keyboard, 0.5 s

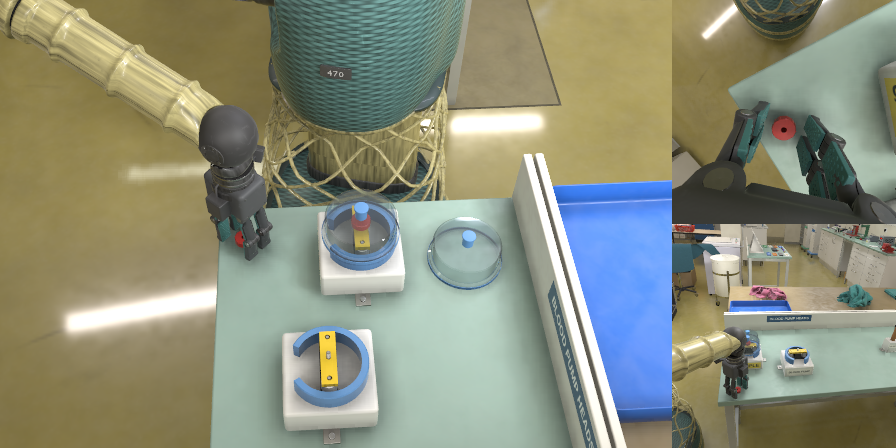R -155 1041 771, 0 100 0, 77 0 -63, 48. Camera 1065, 0 80 61, 100 0 0

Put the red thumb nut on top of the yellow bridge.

> a1 x48
